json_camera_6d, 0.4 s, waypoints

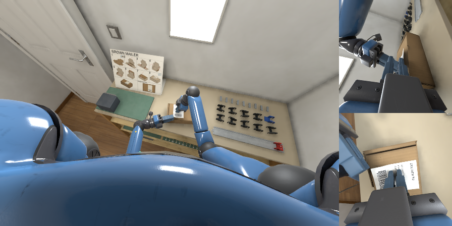R 60 -21 820, -31 41 86, 7 -89 45, 9. L 16 32 773, 96 -25 16, 0 55 84, 14. Base. Head 9 63. Camera 1652, 0 -46 -89
{"right": {"position": [0.060, -0.021, 0.820], "rotation": [-0.947, -0.199, -0.252, 0.066, -0.889, 0.452], "gripper": 0.009}, "left": {"position": [0.016, 0.032, 0.773], "rotation": [0.292, 0.801, -0.522, 0.002, 0.546, 0.838], "gripper": 0.014}, "base": [0.000, 0.000, 0.000], "head": [0.151, 1.099]}

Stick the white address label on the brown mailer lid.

{"right": {"position": [0.060, -0.018, 0.825], "rotation": [-0.947, -0.201, -0.250, 0.067, -0.887, 0.457], "gripper": 0.010}, "left": {"position": [-0.046, 0.026, 0.741], "rotation": [0.286, 0.802, -0.524, 0.008, 0.545, 0.839], "gripper": 0.014}, "base": [0.000, 0.000, 0.000], "head": [0.154, 1.092]}
